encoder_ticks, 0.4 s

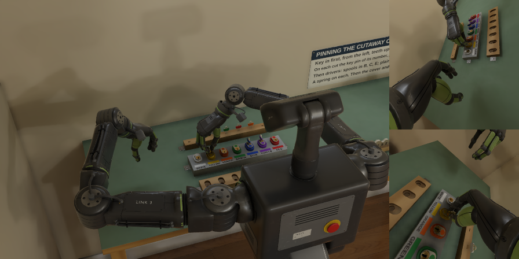R joints 79 8 -75 68 98 -69 -36, 500 99 863, -4 1 -100, -3 100 1, 2, tips 15 40 124, 23 57 125, 6 57 125, -10 43 56, -22 42 51. L joints 99 77 -87 99 114 -71 -33, 450 339 953, -1 0 -100, -58 81 1, 50, tips 15 -15 125, 24 -79 125, 6 -80 126, -10 -40 66, -21 -39 59. Torso joints 315. Base. Camera -745 488 1998, 75 -20 -63, -29 -96 -4
2950,2138,1197,2822,3164,1268,1639,2,15,40,124,23,57,125,6,57,125,-10,43,56,-22,42,51,3180,2921,1059,3175,3341,1241,1676,50,15,-15,125,24,-79,125,6,-80,126,-10,-40,66,-21,-39,59,315,0,0,2048

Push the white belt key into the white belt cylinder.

2950,2139,1197,2824,3163,1269,1640,19,15,30,124,23,64,125,6,64,125,-10,41,63,-21,39,56,3180,2921,1059,3176,3341,1242,1676,50,15,-15,124,24,-79,125,6,-79,126,-10,-40,66,-21,-39,59,315,0,0,2048
